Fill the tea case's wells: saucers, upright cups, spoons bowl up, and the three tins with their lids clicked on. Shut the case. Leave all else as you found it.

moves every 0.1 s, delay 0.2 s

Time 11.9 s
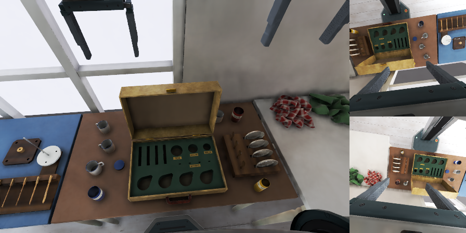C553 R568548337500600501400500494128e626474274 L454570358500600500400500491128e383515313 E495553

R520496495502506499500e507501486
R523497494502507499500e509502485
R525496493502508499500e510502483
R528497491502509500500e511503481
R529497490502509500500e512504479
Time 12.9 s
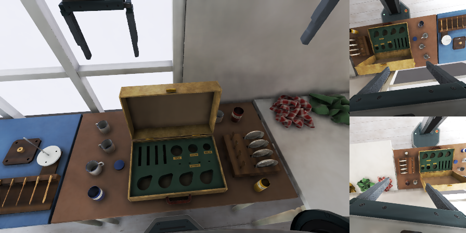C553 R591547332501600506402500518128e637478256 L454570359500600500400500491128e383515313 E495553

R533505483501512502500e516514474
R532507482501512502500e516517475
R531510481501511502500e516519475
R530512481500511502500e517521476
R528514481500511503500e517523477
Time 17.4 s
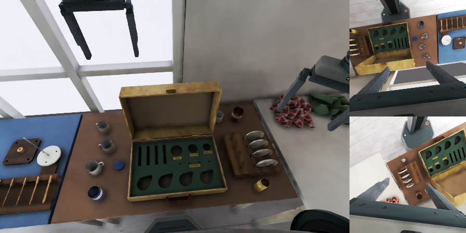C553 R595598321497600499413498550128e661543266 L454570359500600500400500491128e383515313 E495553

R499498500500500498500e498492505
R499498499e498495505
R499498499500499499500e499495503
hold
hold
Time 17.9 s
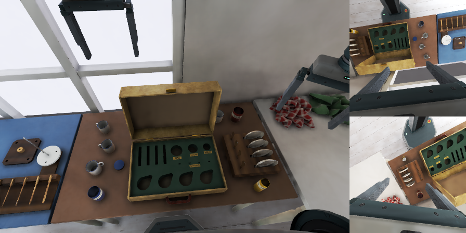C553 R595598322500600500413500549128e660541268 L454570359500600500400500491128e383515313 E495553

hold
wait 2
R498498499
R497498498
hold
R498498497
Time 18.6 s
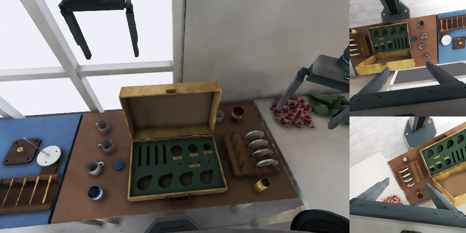C553 R595598322500600500413500549128e660540269 L454570359500600500400500491128e383515313 E495553

hold
hold
hold
R501508498501506501460 L492507500500495500460
R503521497502513502460 L485518503500490500460
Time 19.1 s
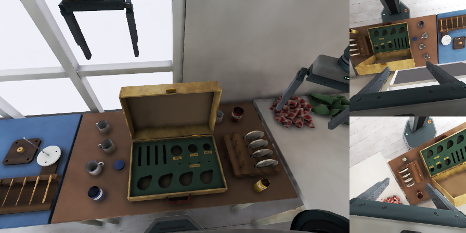C553 R595598322500600500413500549128e660540269 L454570359500600500400500491128e383515313 E495553

R506540495503521503460 L476535506500484500468
R507556494503526504460 L470549507500480500500
R509567493504529504460 L466560508500478500500
R509572493505531504471 L465565509501477500500
R510574493506531504500 L465567509501477500500
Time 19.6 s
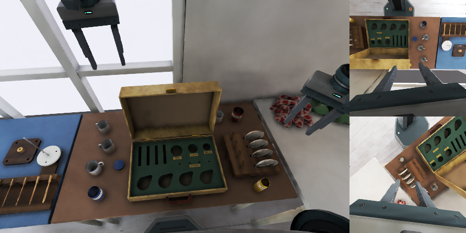C553 R597615320496600503431495572044e663547261 L444586362500600499405499469076e376523311 E495553

R510574493506531503500 L464567509501477500500e482534493
R511574493506531503500 L464567509500476500500
R510573494507530502500 L464566509500476500500
R509568494506527502500 L465567509501476500500
R507559495505522501500 L465567510501477500500
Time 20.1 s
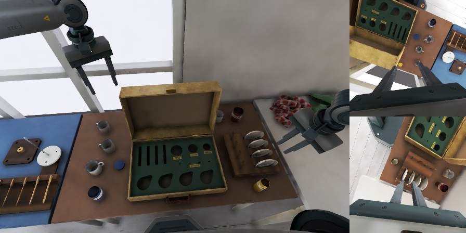C553 R602648318496599513470486594026e664552255 L430615366500600499421499439076e368538308 E495553

R505544498504515501500 L465567509501477500500
R502530500 L464566509501476500500e494533494
R501517500e497506511 L465566509501476500500e499532497
R500509500501501500500 L465567509501477500500
R499504500 L466568509501477500500
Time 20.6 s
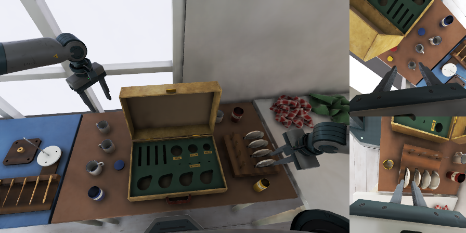C553 R604667317498598519491481598026e663555260 L416644371500600499447499415076e365553306 E495553

L468567508501479500500
L473562507501482500500
L480554505501487500500
L488541503501492500500
L494528501
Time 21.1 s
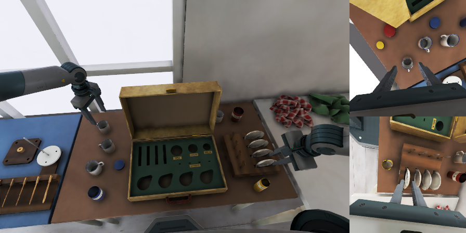C553 R604667318498598519491481598026e663556261 L403671374501600499474499403076e367568305 E495553

L498517500
L500509500
L500505500
hold
hold
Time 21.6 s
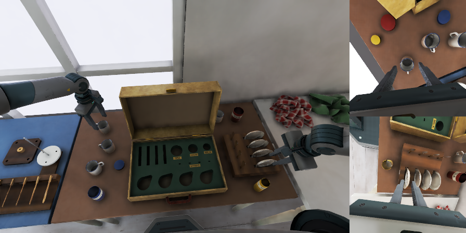C553 R604667318498598519491481598026e663556261 L402679375500600500477500403076e369573306 E495553

hold
hold
hold
L499498498
L499498497
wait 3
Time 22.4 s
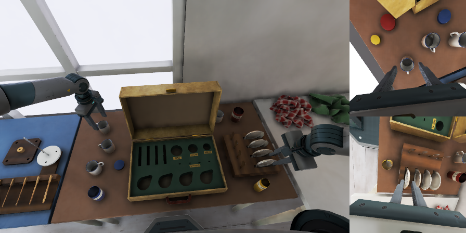C553 R604667318498598519491481598026e663556261 L402679375500600500477500403076e369573306 E495553

R500510502
R499521506
R499531508
R498534507
R499530505
R499524503
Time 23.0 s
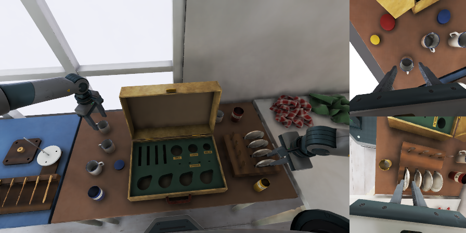C553 R604675320498598519491481598026e661559268 L402679375500600500477500403076e369573306 E495553

R499516502500500500500e495511511
R499510501
hold
hold
hold
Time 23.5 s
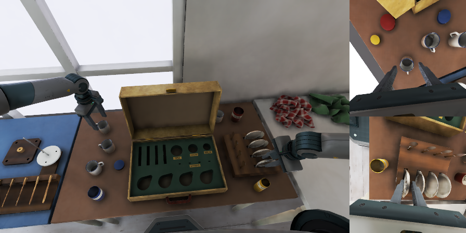C553 R604683321498598519491481598026e659562272 L402679375500600500477500403076e369573306 E495553

R500499499
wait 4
R500499499
hold
R500499500
hold
hold
hold
R500499499500500500474
hold
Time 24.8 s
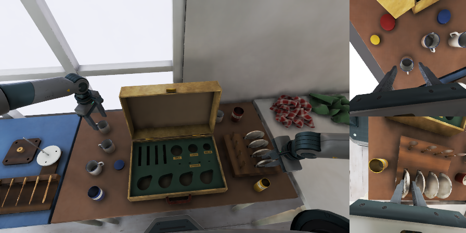C553 R604684322498598519491481598026e659562272 L402679375500600500477500403076e369573306 E495553

hold
hold
R499498500
R499489500
R499478500
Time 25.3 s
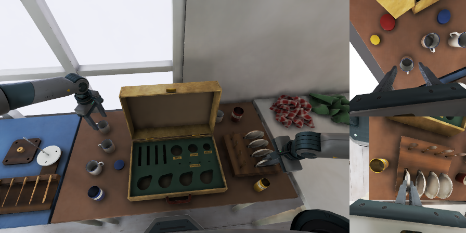C553 R604684321498598518491482598009e659562272 L402679375500600500477500403076e369573306 E495553

R499471500
R498471500501500499500 L499498499
R498480500
R499489499
hold
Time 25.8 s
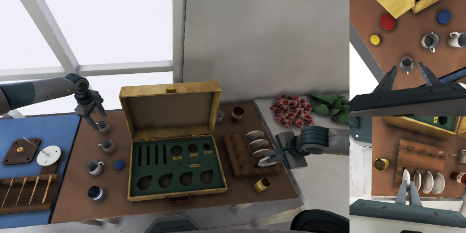C553 R604675322498598519491481598009e660559268 L402679375500600500477500403076e369573306 E495553

hold
hold
R498486498
R495472499500499500500
R483455500500495500500
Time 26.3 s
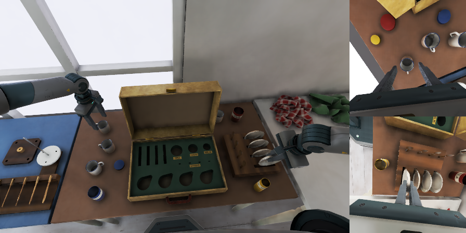C553 R604673321499598519491481598009e661558267 L402679375500600500477500403076e369573305 E495553

R469448500500490500500
R450454502500485500500
R435467503500481500500e486500547
R425483504500478500500e475506567
R421493505500476500500e466510576
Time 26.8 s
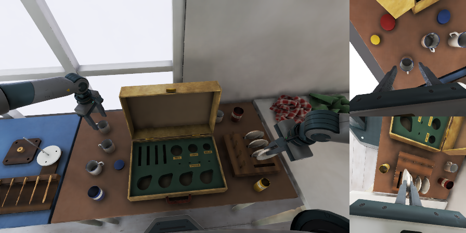C553 R589655323496598519476481595009e660556271 L402679375500600500477500403076e369573306 E495553

R419500503500476500500e458512580
R418501503500476501500e450512579
R419502502500476501500e444513575 L500499498
R419501503500476501500e438511571
R419502503500476501500e432511566
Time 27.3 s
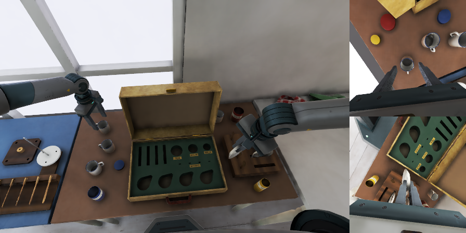C553 R559654324490598516448481583009e647560297 L402679375500600500477500403076e369573305 E495553

R419502503500476501500e430509560
R419502503500475501500e426507554
R420501503501475501500e425505547
R420501502501476501500e423504541
R420501502501476501500e422502535
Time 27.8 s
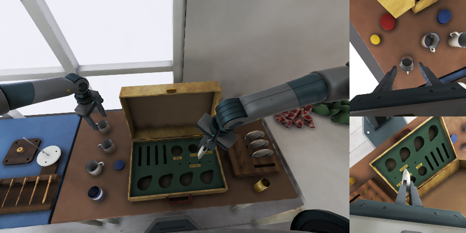C553 R522656327485598511420481557009e613564329 L402679374500600500477500403076e369573305 E495553

R420501503500476501500e422501529
R420501503500476501500e423498524
R421502503500476501500
R422503503500476501500
R423507503501476501500
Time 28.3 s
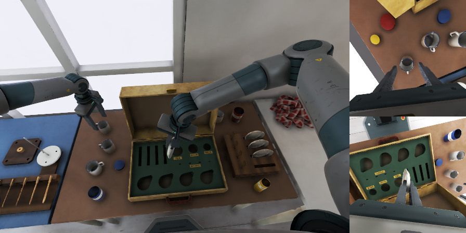C553 R491657329482598505406481528009e586565340 L402679374500600500477500403076e369573305 E495553

R426514502501477501500
R438525501501481501500
R454534501501486501500
R474534501
R490528500
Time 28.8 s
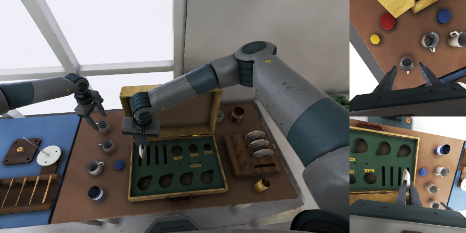C553 R461663330481598499402481497009e555567343 L402679374501600500477500403076e370573305 E495553

R499519500500499501500
R502511500
R502505499500500500500
hold
R501500499
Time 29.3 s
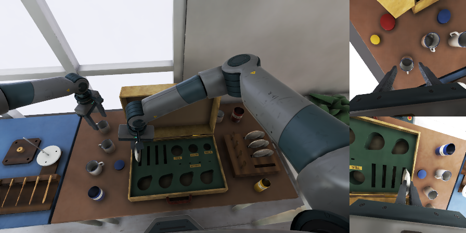C553 R456673331480598498402480492009e548576341 L402679374500600500477500403076e369573305 E495553

hold
hold
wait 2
R503499499
hold
hold
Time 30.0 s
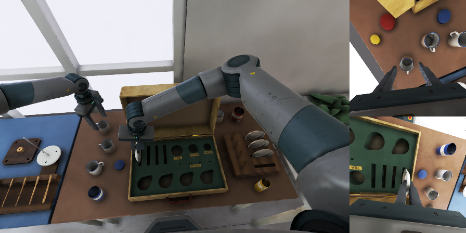C553 R456673331480598498402480492009e548576341 L402679374501600500477500403076e370573305 E495553

hold
hold
R501501500
R500504500
R500511500
R500517499
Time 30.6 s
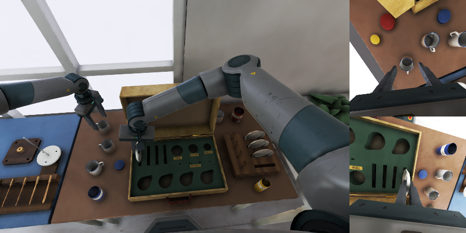C553 R456674331480598498402480492009e548576341 L402679374501600500477500403076e370573305 E495553

R501522499
R501524499
R501518499
hold
hold
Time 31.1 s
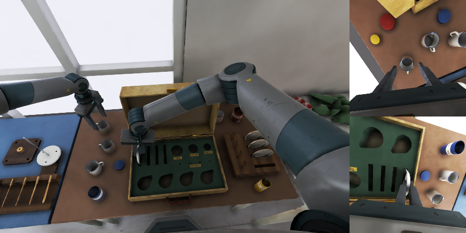C553 R456683331481598498402481492009e547582339 L402679374501600500477500403076e370573305 E495553

hold
hold
R501499499500500500510
R501499499500500500509
hold
hold
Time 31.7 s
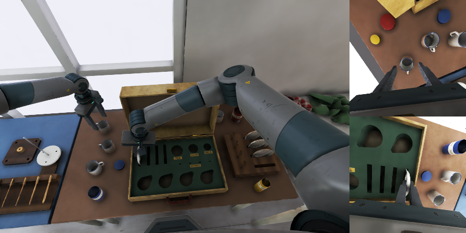C553 R456684331480598498402480492019e547583339 L402679374501600500477500403076e370573305 E495553

R502493499
R504482499
R507469500e508478507
R509461500e511471509
R518461500500503500500
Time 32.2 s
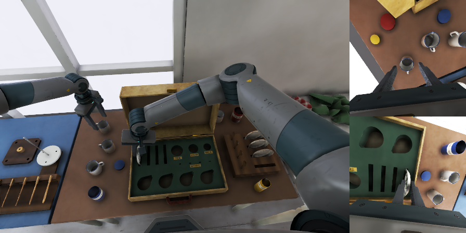C553 R457680331480598498402480492018e547581339 L402679374501600500477500403076e370573305 E495553

R533467499500508500500
R552476499500514500500
R567485500500519500500
R576492499499523500500
R580495499499524500500
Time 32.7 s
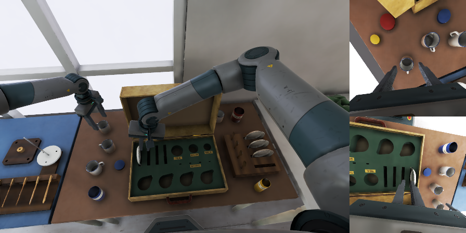C553 R469667331480598501402480502018e559571343 L402679374501600500477500403076e370573305 E495553

R581497498499525500500
R581497498500525499500e576497480
R581497498500525499500
R581497499500525499500
R581497499500525500500
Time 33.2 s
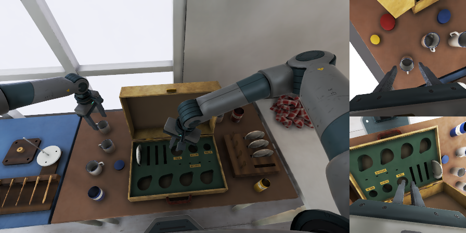C553 R506665331482598508411480540018e597570335 L402679374501600500477500403076e369573305 E495553

R581497499500525500500e572493458
R581497499500525499500
R581497498499525499500
R581497498499525499500
R581497498500525499500e559486441
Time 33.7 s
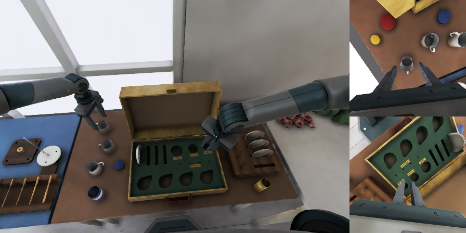C553 R536664331485598514429480567018e623568321 L402679374500600500477500403076e369573305 E495553

R581497498500525499500e553485439
R581497499500525500500e547482438
R582498499500525500500
R581498498500525500500
R577498498500524499500
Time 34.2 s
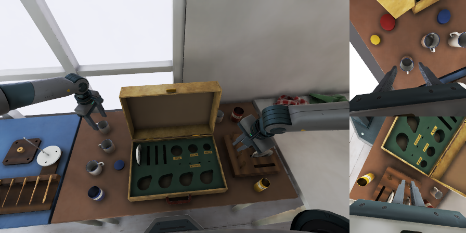C553 R571663331491598517458481589018e648563295 L402679375500600500477500403076e369573305 E495553

R571500499500522499500
R556504499500518499500
R536508501500511499500
R518510501500506499500
R506509501
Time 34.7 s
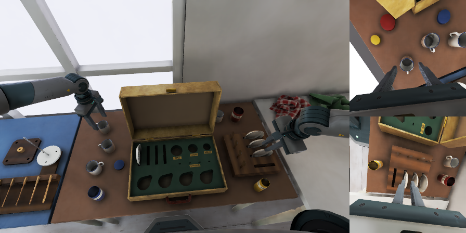C553 R602664331498598519489481598018e660557270 L402679375500600500477500403076e369573306 E495553

R502506501
R500503500
hold
hold
hold
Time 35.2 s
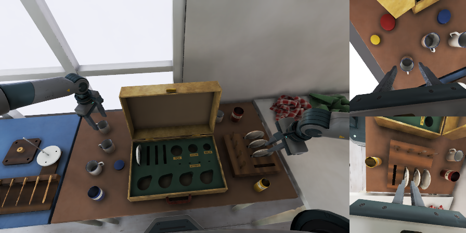C553 R604667331498598519491481598018e660558270 L402679375500600500477500403076e369573306 E495553

hold
hold
R498499499
R497499499
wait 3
R499509499500500500507
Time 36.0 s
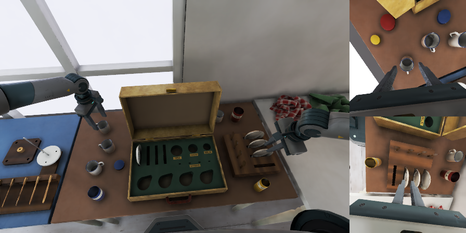C553 R603667331499598519491481598018e660558270 L402679375500600500477500403076e369573306 E495553

R499520501
R499531503e492508521
R499534505e490511523
R499530505
R499524503
R499515502
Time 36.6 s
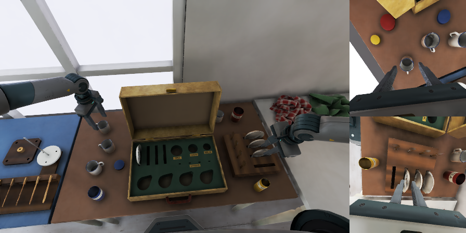C553 R603678333498598519491481598025e657562277 L402679375500600500477500403076e369573306 E495553

R499509501
R499504500
hold
hold
hold
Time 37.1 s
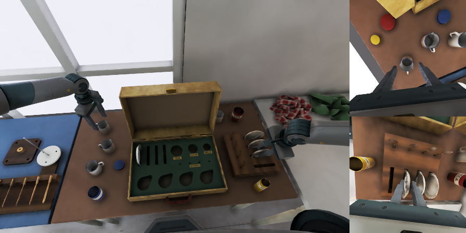C553 R603684334498598519491481598025e656564280 L402679375500600500477500403076e369573305 E495553

R500499499500500501474
hold
hold
hold
R499497499
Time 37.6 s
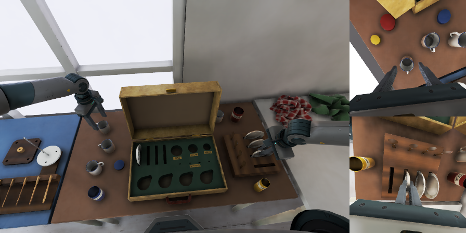C553 R603684334498598519491481598009e656564279 L402679375500600500477500403076e369573306 E495553

R499489499
R500479499
R500473499
R500473499
R500481499
hold
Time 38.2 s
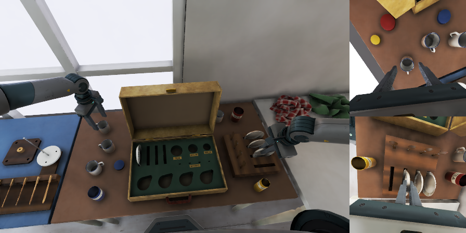C553 R603677334498598519491481598009e658561276 L402679375500600500477500403076e369573305 E495553

R499496500
hold
R499498499
hold
R500491498
